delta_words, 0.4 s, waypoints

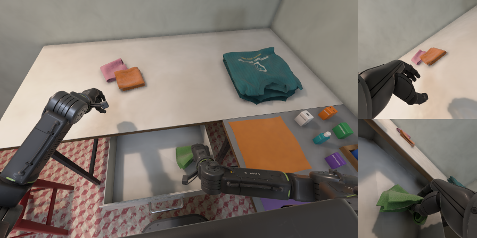R 64 638 271, -4 97 24, -15 -24 96, 5, tips 11 32 104, 14 50 106, 2 49 106, -11 43 103, -23 43 92. L -290 480 409, 8 97 24, 28 21 -94, 39, tips 13 -13 104, 18 -65 105, 3 -65 105, -10 -66 102, -23 -68 92. Base. Head -9 54. Camera 1392, 0 81 58, 100 0 0

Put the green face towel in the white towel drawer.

R right 4 down 27 near 28 tipnear 7 tipright 1 close 5t506530485i502481492m501490495r501498500l500500500 L right 0t500501500m500500500r500500500l500500500 B500500500
